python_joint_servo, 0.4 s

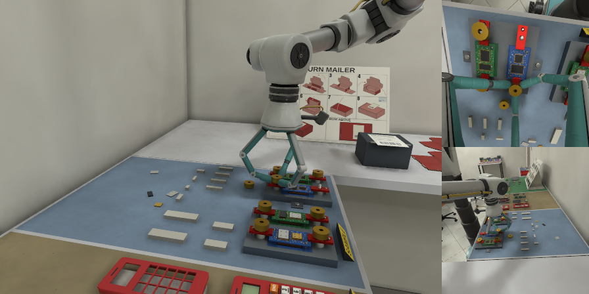R joints 22 71 -50 119 -119 78 157, 317 -297 9, 0 0 -100, 40 92 0, 20, tips 0 -16 166, 14 8 166, -14 8 166. Torso joints 493. Base. Camera 308 315 298, 21 -93 -30, -97 -22 2
arm.servo_j([0.392, 1.242, -0.864, 2.083, -2.073, 1.353, 2.749])
arm.gripper.move(0.020)
arm.move_thumb(0.000, -0.016, 0.166)
arm.move_index(0.014, 0.008, 0.166)
arm.move_middle(-0.014, 0.008, 0.166)
torso.move(0.493)
base.move(0.000, 0.000, 0.000)

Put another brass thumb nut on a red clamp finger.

arm.servo_j([0.461, 1.238, -0.931, 2.097, -2.087, 1.385, 2.045])
arm.gripper.move(0.025)
arm.move_thumb(0.000, -0.019, 0.166)
arm.move_index(0.017, 0.010, 0.167)
arm.move_middle(-0.017, 0.010, 0.166)
